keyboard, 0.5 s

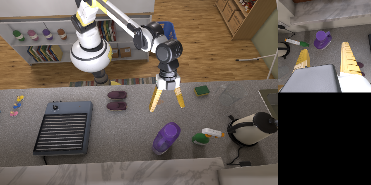R 118 607 268, 6 89 -45, -99 0 -14, 111. Camera 972, -1 87 50, 100 1 0

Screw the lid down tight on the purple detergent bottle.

esc
